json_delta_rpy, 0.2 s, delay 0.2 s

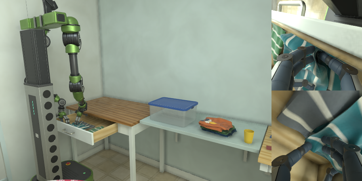R 261 93 691, -22 37 -90, -61 -78 -17, 20, tips 0 -19 145, 12 18 147, -12 18 147. L 145 83 700, -7 -64 -76, -18 76 -62, 6, tips 0 12 145, 12 -11 146, -12 -11 146. Base. Camera -866 -1597 1400, 77 61 -20, 62 -79 -2

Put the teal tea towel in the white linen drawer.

{"left": {"position": {"x": -0.3, "y": 5.1, "z": 0.2}, "rotation": {"roll": 3.4, "pitch": 0.5, "yaw": -0.3}, "grip": 0.17, "thumb": {"thumb_x": 0.0, "thumb_y": 0.5, "thumb_z": -0.1}, "index": {"index_x": 0.0, "index_y": -1.3, "index_z": -0.5}, "middle": {"middle_x": 0.0, "middle_y": -1.1, "middle_z": -0.4}}}
